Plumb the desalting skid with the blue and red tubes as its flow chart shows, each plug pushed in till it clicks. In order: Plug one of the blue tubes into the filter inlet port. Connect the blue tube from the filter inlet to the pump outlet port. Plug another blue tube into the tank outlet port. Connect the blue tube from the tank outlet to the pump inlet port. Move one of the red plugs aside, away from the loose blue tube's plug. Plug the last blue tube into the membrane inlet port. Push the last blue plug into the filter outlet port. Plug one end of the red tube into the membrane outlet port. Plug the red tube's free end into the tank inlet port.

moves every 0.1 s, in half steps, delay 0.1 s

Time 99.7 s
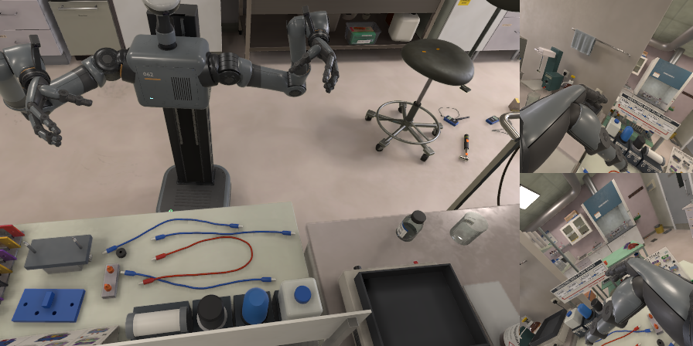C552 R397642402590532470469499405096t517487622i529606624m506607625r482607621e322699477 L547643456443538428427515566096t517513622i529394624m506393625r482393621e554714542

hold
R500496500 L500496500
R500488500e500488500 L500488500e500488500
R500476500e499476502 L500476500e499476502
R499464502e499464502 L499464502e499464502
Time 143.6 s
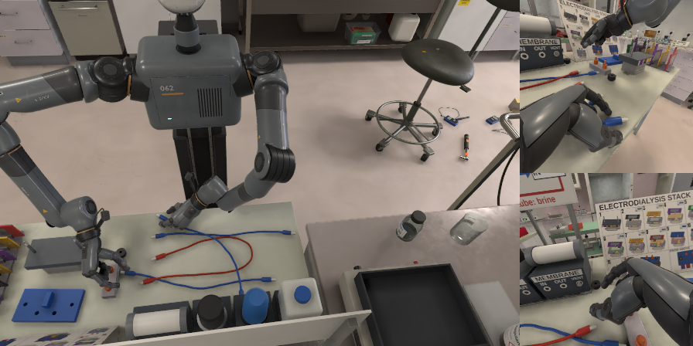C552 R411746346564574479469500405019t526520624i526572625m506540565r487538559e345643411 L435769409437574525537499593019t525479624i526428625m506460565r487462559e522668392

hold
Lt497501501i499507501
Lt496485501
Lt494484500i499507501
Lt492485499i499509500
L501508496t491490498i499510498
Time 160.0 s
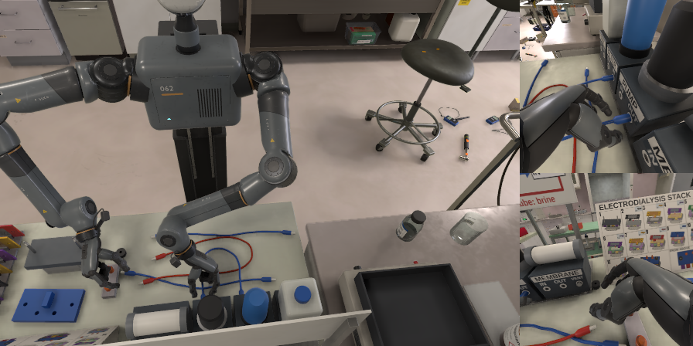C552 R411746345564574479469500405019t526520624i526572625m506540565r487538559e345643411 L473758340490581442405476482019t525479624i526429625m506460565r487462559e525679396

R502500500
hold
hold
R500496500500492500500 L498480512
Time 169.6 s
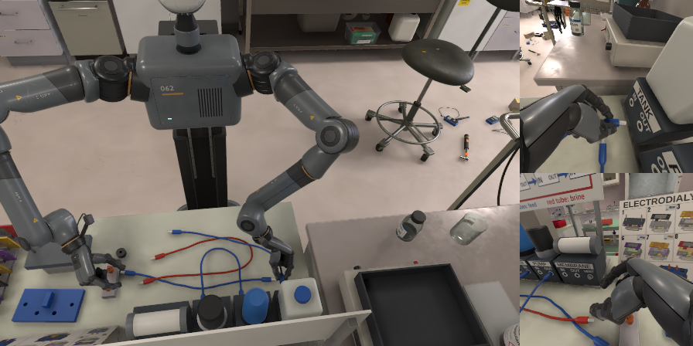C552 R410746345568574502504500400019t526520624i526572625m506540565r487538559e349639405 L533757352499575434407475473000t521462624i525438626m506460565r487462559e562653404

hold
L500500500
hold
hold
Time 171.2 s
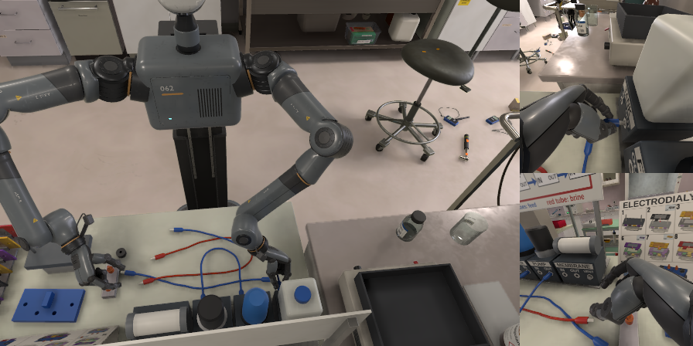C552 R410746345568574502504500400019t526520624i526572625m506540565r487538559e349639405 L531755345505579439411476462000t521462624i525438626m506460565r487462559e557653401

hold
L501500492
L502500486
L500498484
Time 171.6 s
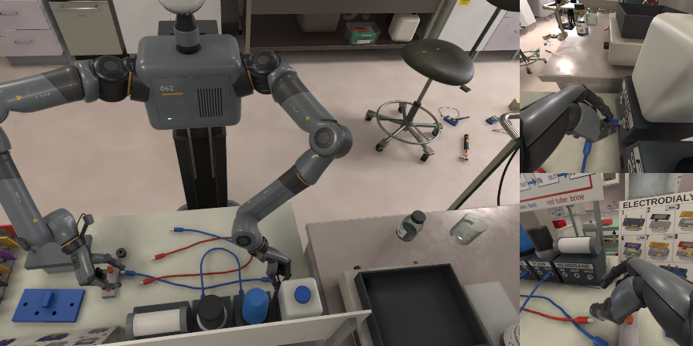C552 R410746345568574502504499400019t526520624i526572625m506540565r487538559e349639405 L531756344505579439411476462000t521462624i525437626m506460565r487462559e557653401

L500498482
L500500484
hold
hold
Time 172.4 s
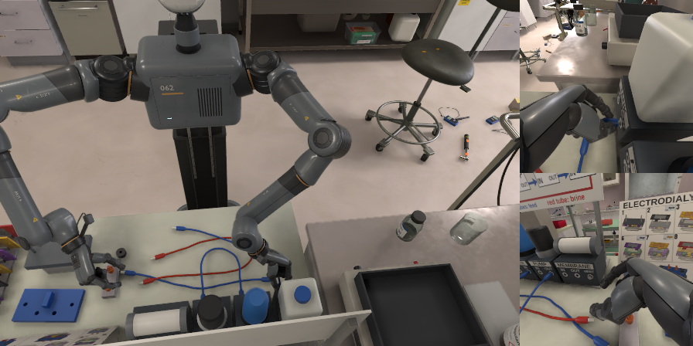C552 R410745346568574502504499400019t526520624i526572625m506540565r487538559e349639405 L531755342505579439411476461000t520460623i525436626m506460565r487462559e556654400

L499498480
L499500478
L499500476
hold
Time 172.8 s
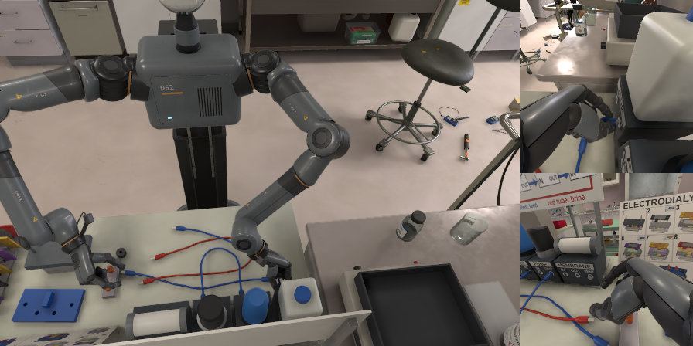C552 R410745346568574502504499400019t526520624i526572625m506540565r487538559e349639405 L531755341505579440411476461000t519459623i525436626m506460565r487462559e556654400

hold
hold
L501500492
L500498502
L500500502
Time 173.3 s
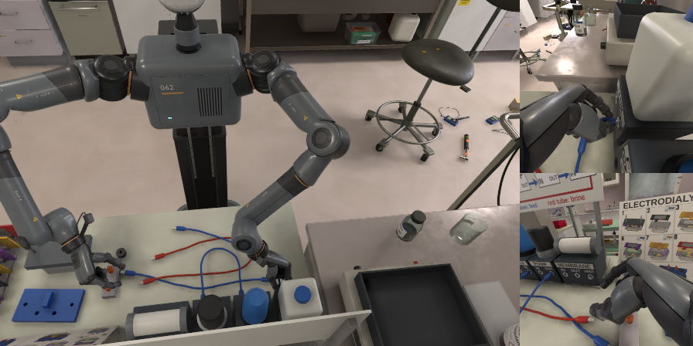C552 R410745346568574502504499400019t526520624i526572625m506540565r487538559e349639405 L531755341505579439411476461000t518458622i525435626m506460565r487462559e556654400

hold
L502498500
R502500500
R502500498 Lt503508502i500502499
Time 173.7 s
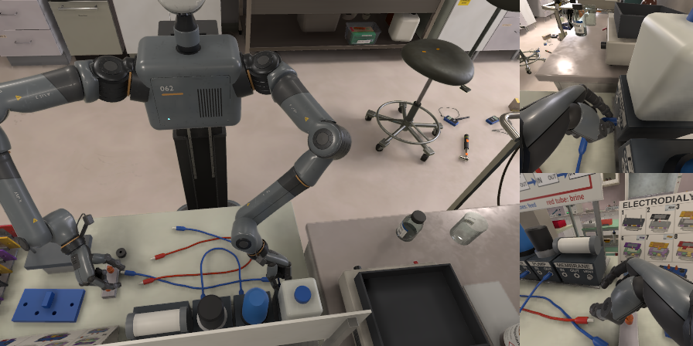C552 R410746345568574502504500400019t526520624i526572625m506540565r487538559e349639405 L531755342505579439411476462000t519458623i525436626m506460565r487462559e556654400

Lt512519501i501493500
Lt512516499
Lt510516498i501493499
Lt503518499i500498499
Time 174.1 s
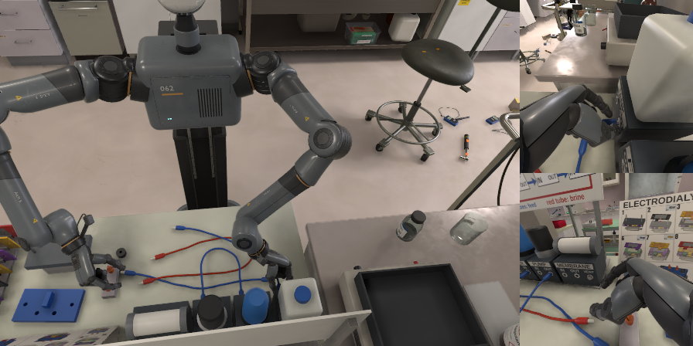C552 R410746345568574502504500400019t526520624i526572625m506540565r487538559e349639405 L531755342505579439411476462006t526469624i525433626m506460565r487462559e556653400

R498500500 L499498496t499519501i500502499
Lt495516502
Lt493509502
Lt494503501i500501500
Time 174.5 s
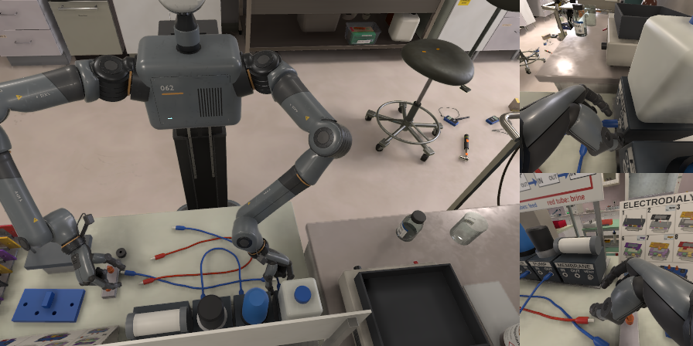C552 R410745345568574502504499400019t526520624i526572625m506540565r487538559e349639405 L531755342505579439411476462026t527487623i526431625m506460565r487462559e557653400

Lt493505501i500501500
Lt495508500
Lt499508500
Lt504509500
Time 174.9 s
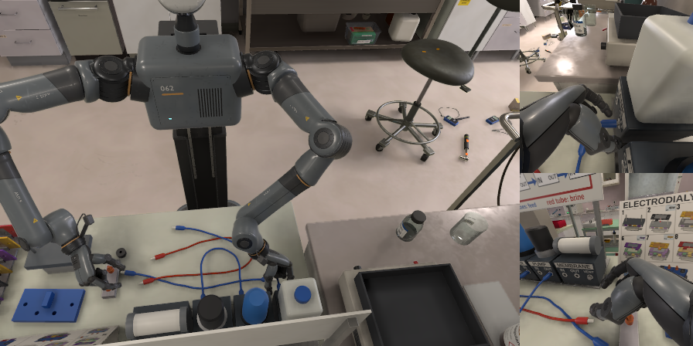C552 R410746345568574502504499400019t526520624i526572625m506540565r487538559e349639405 L531755342505579439411476462026t520488624i525432625m506460565r487462559e557653400

L496502501t508510500
L496510516t511511500
L496518532t512511499
L496514528t508509499
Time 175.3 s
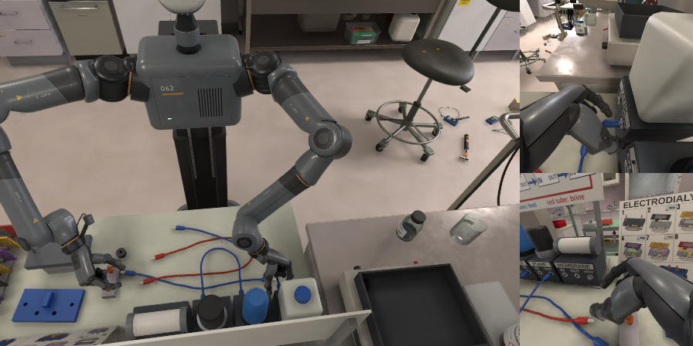C552 R410746345568574502504500400019t526520624i526572625m506540565r487538559e349639405 L531756343505579439411476462030t526492625i525432625m506460565r487462559e557654400

Lt497503500
Lt491501500
R502500500 L502502502t491500500
hold
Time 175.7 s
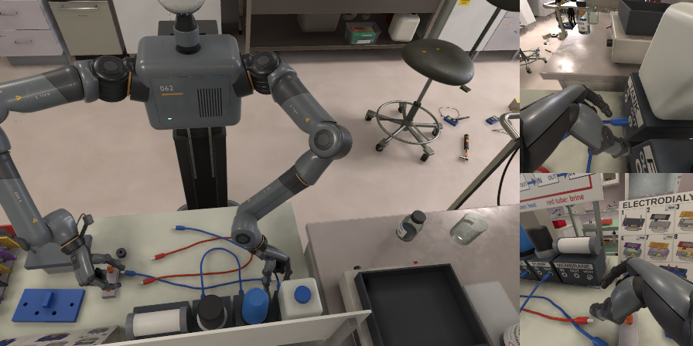C552 R410746345568574502504500400019t526520624i526572625m506540565r487538559e349639405 L530758347504579439411475462038t528501624i525432625m506460565r487462559e557655401

Lt498500500
Lt502496499i499507500
Lt502476501i499513497
Lt500474502i499514496
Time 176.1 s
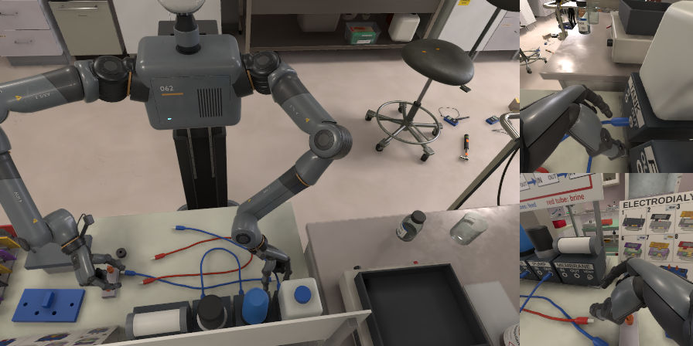C552 R410746345568574502504500400019t526520624i526572625m506540565r487538559e349639405 L531758347504579439411476462036t524500624i525433625m506460565r487462559e557655401

Lt499477501i499514495
Lt500480499i499512495
R498500502 L498498500i499512495
Lt502487498i499513494
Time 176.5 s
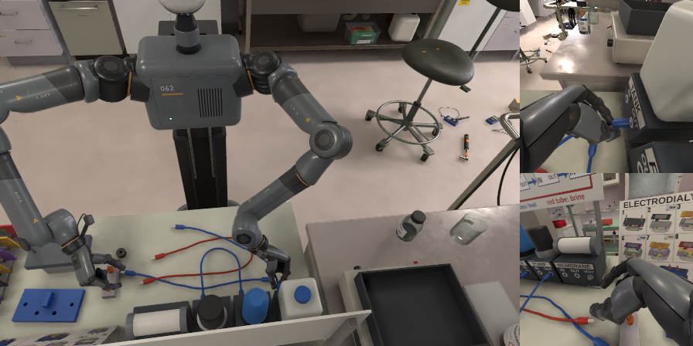C552 R410746345568574502504500400019t526520624i526572625m506540565r487538559e349639405 L531758347505579439411476462001t524472626i524448621m506460565r487462559e558655401

Lt503481495i499513493
R500500500 Lt503477493i499514493
Lt504475492
Lt504473491
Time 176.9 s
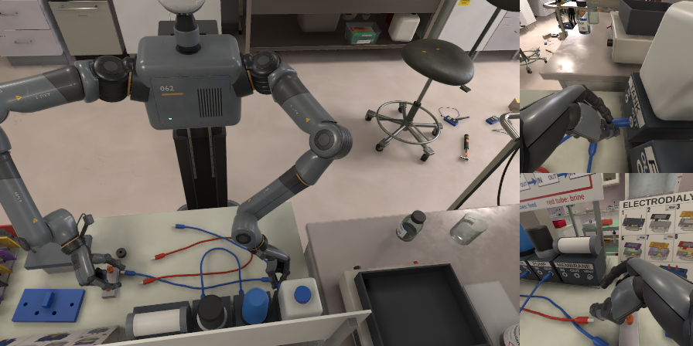C552 R410746345568574502504500400019t526520624i526572625m506540565r487538559e349639405 L531758347504579439411475462000t524469626i524448622m506460565r487462559e558655401

Lt505471490
hold
hold
hold
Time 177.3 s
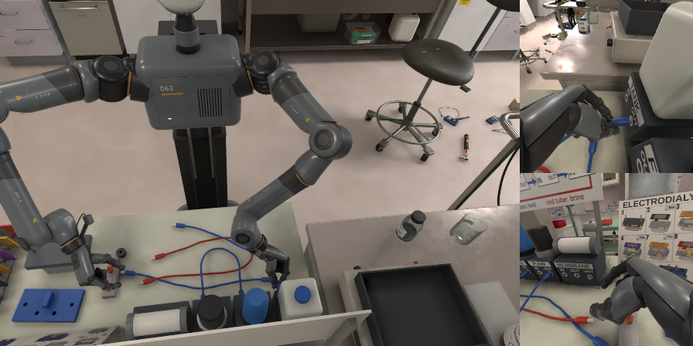C552 R410746345568574502504500400019t526520624i526572625m506540565r487538559e349639405 L530758347504579439411476462000t524466625i524446622m506460565r487462559e557655401

L502500498
L507500491
L508500483
R502500498 L509500477
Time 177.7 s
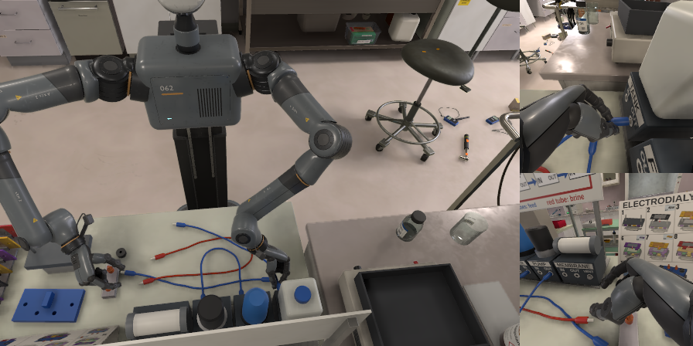C552 R410746345568574502504499400019t526520624i526572625m506540565r487538559e349639405 L530758347504579439411476462000t524466625i524446622m506460565r487462559e557655401

L508500471
R501502496 L507498467t502496498i499511495
L507496467t505495497i499514493
L507496467t508492496
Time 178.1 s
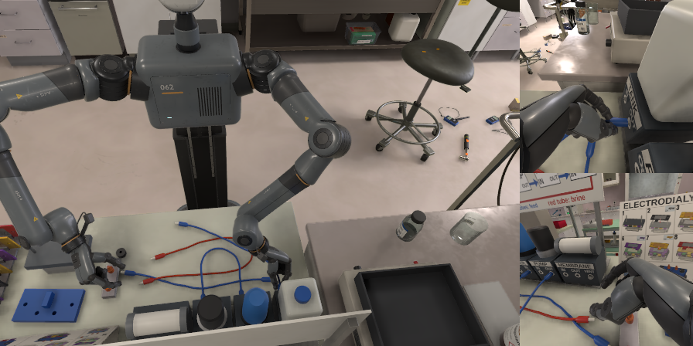C552 R410745346568574502504499400019t526520624i526572625m506540565r487538559e349639405 L531758345505580440411476462000t522467625i524445622m506460565r487462559e557655401

L506500473t510487494i499514493
Lt512481493
L504498474t513477492
hold
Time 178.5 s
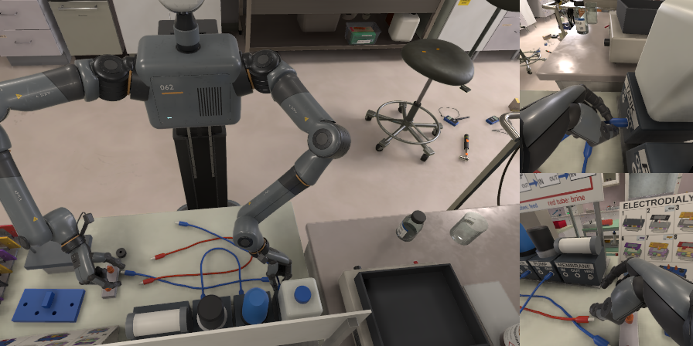C552 R410745346568574502504499400019t526520624i526572625m506540565r487538559e349639405 L531759345504580440411476462000t524468624i524446621m506460565r487462559e557655401

hold
hold
hold
L503498490
L499498506
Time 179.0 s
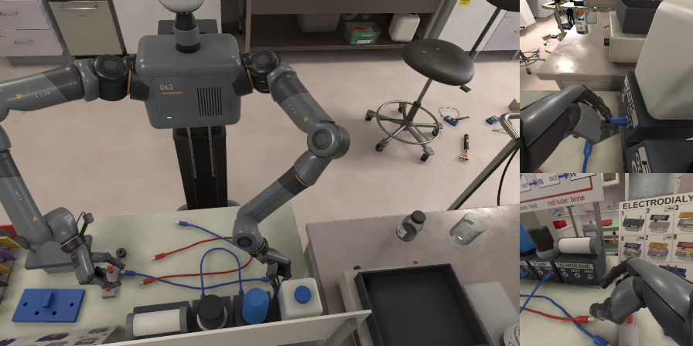C552 R409745346568574502504499400019t526520624i526572625m506540565r487538559e349639405 L531759345504580440411476462000t525466624i524445621m506460565r487462559e556656400

L501500508
R502500498 L503498508t498479493i499510497
L507494507t493479493i499510497
Lt491479492
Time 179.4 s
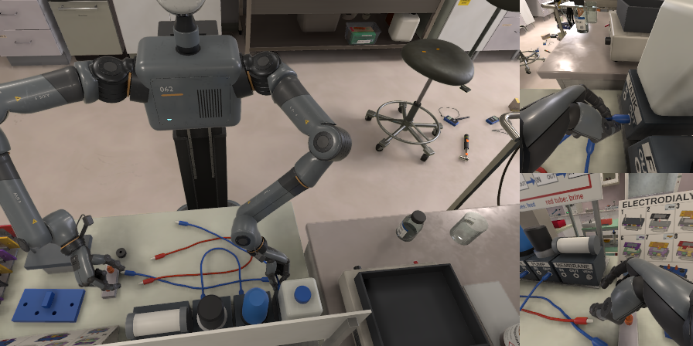C552 R410746345568574502504500400019t526520624i526572625m506540565r487538559e349639405 L530759346504579439410476463000t529464624i524447621m506460565r487462559e557656401

Lt493480492i499513494
L504498503500498500500t500484494i499514493
Lt507486494i499509495
L499498504t505495499i500502500
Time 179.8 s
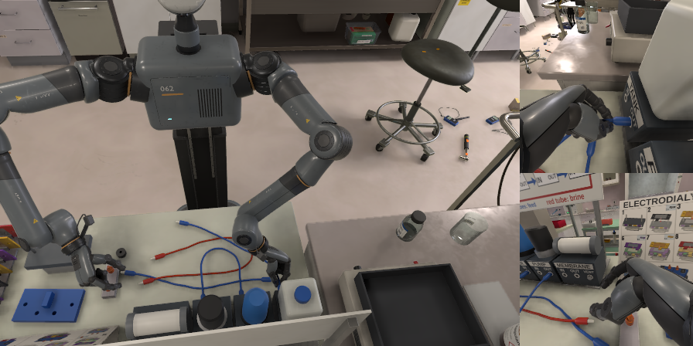C552 R410746345568574502504500400019t526520624i526572625m506540565r487538559e349639405 L531759346504579439411476462000t518457622i524448622m506460565r487462559e557655401

R497498504 Lt507520502i501491502
R500498502 Li501491501
Lt504519501i501492501
Lt502512500i501490501
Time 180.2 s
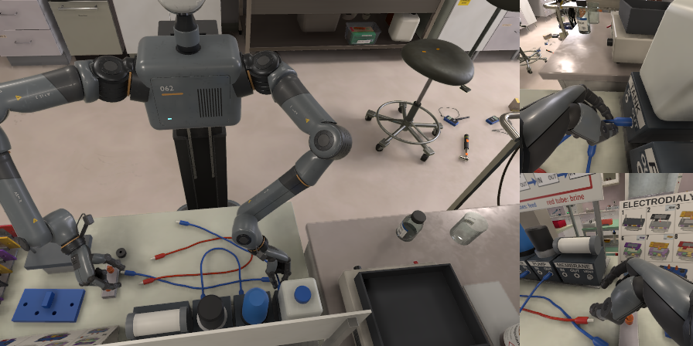C552 R410746345568574502504500400019t526520624i526572625m506540565r487538559e349639405 L531759347505579439411476462003t524470624i525441624m506460565r487462559e557655401

Lt501505500i501490501
hold
Lt500499500
hold
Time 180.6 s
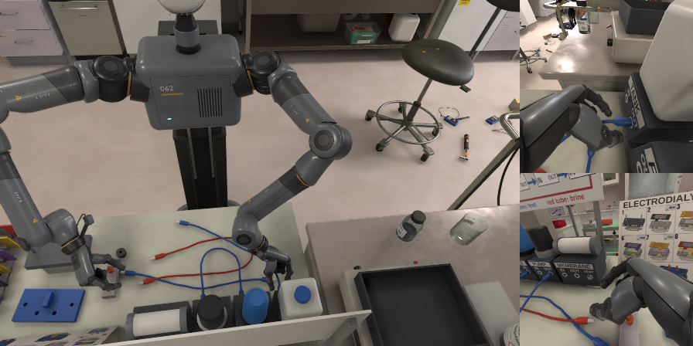C552 R410746345568574502504500400019t526520624i526572625m506540565r487538559e349639405 L531759347505579439411476462019t526481624i526430625m506460565r487462559e557655401

hold
L496478512500502500500
L492456527500504500500
L487446539500516498500
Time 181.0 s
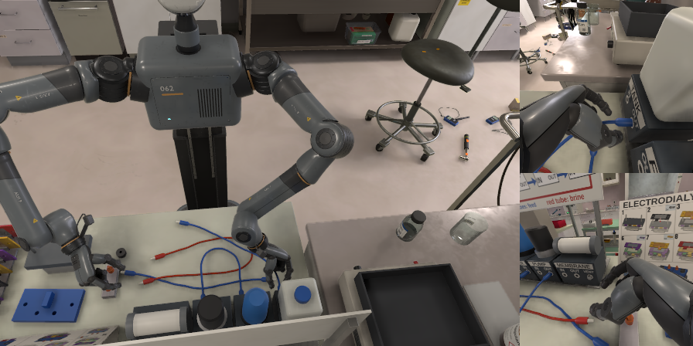C552 R410746345568574502504500400019t526520624i526572625m506540565r487538559e349639405 L530755348504579439411476462019t526480624i526429625m506460565r487462559e558654401

L478446541499528496500
L472456541499534496500
L469468538499534496500
L465476534499536496500
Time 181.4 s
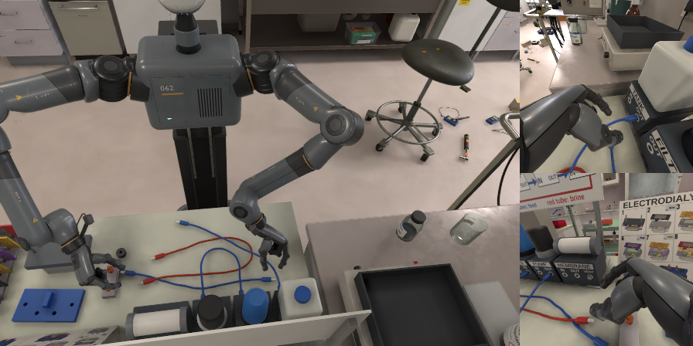C552 R410746345568574502504499400019t526520624i526572625m506540565r487538559e349639405 L525745357493579439404478482019t526480624i526429625m506460565r487462559e563646405

L461480533499536496500
L459486535499536496500
L459488537497536495500
L457490535496536497500
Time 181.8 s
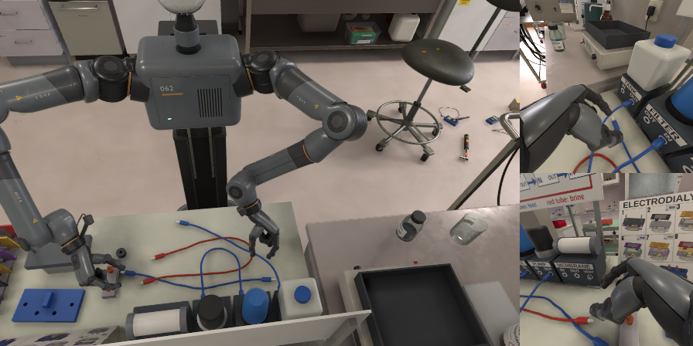C552 R410746345568574502504500400019t526520624i526572625m506540565r487538559e349639405 L517741364481579441402481505019t526480624i526429625m506460565r487462559e564643406

L457492535496536497500
L457494535496536497500
L457494533496536497500
L457494533496536497500
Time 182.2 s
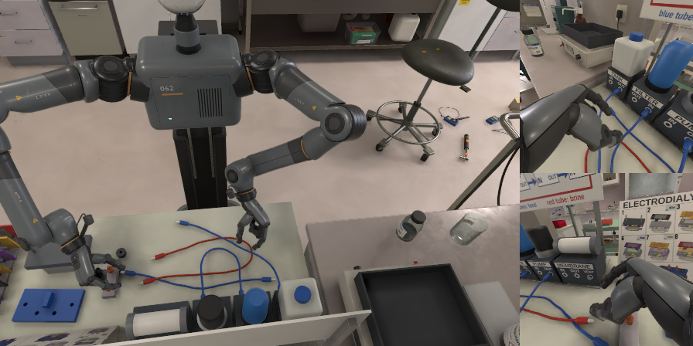C552 R410746345568574502504500400019t526520624i526572625m506540565r487538559e349639405 L506739373466578447408484535019t526480624i526429625m506460565r487462559e563642405

L455496534496536497500
L455498532496536497500
L455498532496536499500
L457500535496536499500
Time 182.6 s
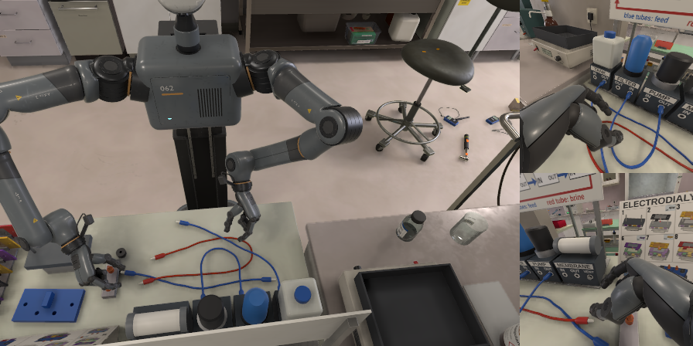C552 R410746345568574502504500400019t526520624i526572625m506540565r487538559e349639405 L496738381455577456421488559019t526480624i526429625m506460565r487462559e560642402

L455500534496536499500
L455502532496536499500e497514495
L456504530494536499500e504526501
L455506532494536499500e500524500
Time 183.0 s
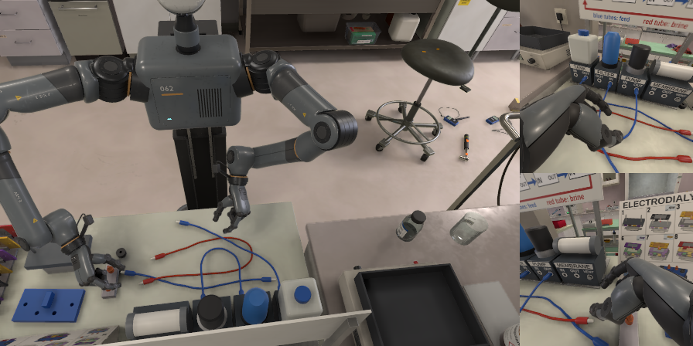C552 R410746345568574502504500400019t526520624i526572625m506540565r487538559e349639405 L487739388446577466437490577019t526480624i526429625m506460565r487462559e557644400

L455508532496536501500e494520497
L456510530496536501500e492520497
L456512530496536501500e489518494
L456514530496536501500e485516492
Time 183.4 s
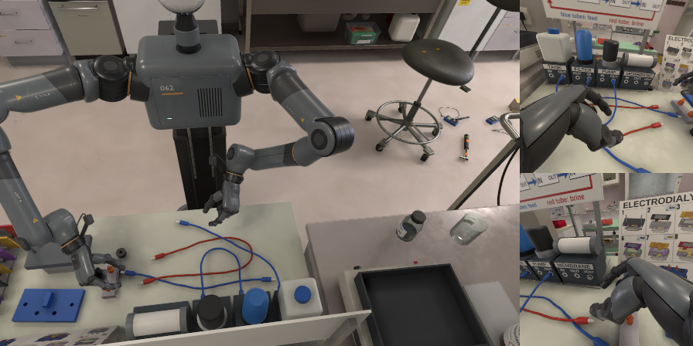C552 R410746345568574502504500400019t526520624i526572625m506540565r487538559e349639405 L475741396438576480463494593019t526480624i526429625m506460565r487462559e556649399

L456516528496536501500e483516492
L458522529496536501500e477516489
L460528527495536503500e471520488
L462536525495536503500e471522488
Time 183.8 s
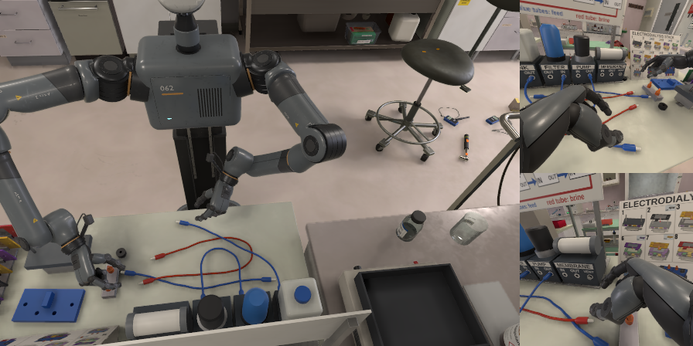C552 R410746345568574502504500400019t526520624i526572625m506540565r487538559e349639405 L466745403434575495490497599019t526480624i526429625m506460565r487462559e552653397

L467544520498534502500e471524490
L478548513498524502500
L487548508500514502500
L495530505
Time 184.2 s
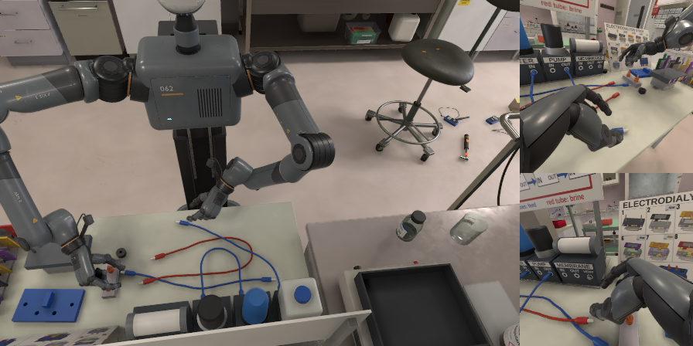C552 R410746345568574502504500400019t526520624i526572625m506540565r487538559e349639405 L460755407433574508511500599019t526480624i526429625m506460565r487462559e546659395

hold
L500500500
hold
L498500500
L489506494
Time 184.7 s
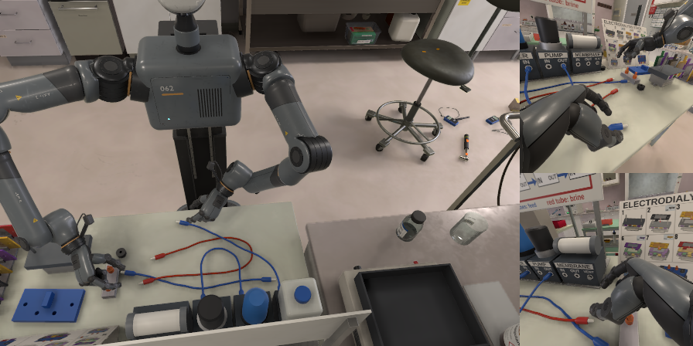C552 R410746345568574502504499400019t526520624i526572625m506540565r487538559e349639405 L459758408433573509513499599019t526480624i526429625m506460565r487462559e544662395

L479516491498500500500
L475528489
L477540489
L487540494
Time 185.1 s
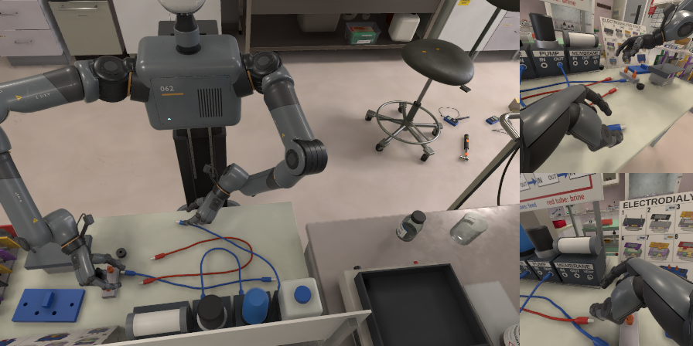C552 R410746345568574502504500400019t526520624i526572625m506540565r487538559e349639405 L455761406433574509513500599019t526480624i526429625m506460565r487462559e541665395

L496534499
L500524500
L500514500
L500506500
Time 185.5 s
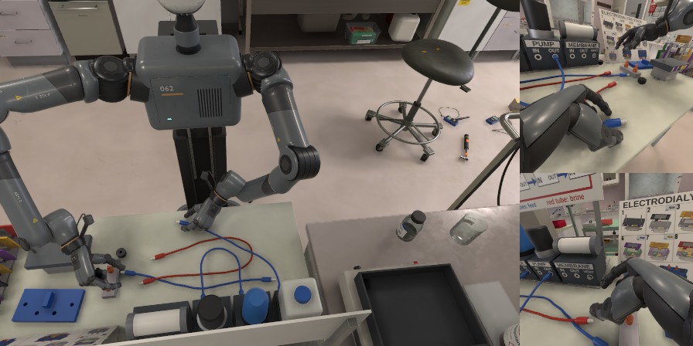C552 R410746345568574502504500400019t526520624i526572625m506540565r487538559e349639405 L454768405433574509513500599019t526480624i526429625m506460565r487462559e539671396

Lt499500500
Lt498500499
Lt497500499
Lt496500499
L502500500t495500500
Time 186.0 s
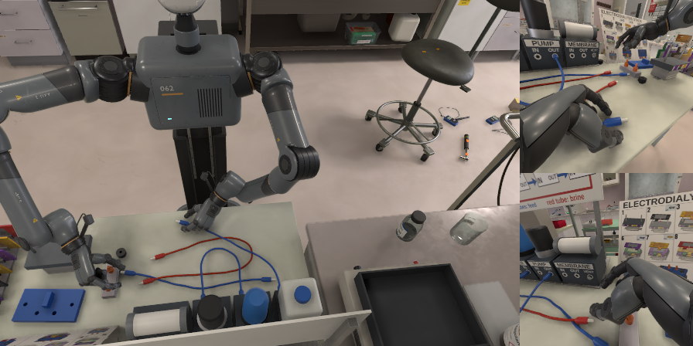C552 R410746345568574502504500400019t526520624i526572625m506540565r487538559e349639405 L453769405433574508513500599019t526480623i526429625m506460565r487463559e538671396

L502496500
Lt496500501
L500498500t499500502
Lt501500502
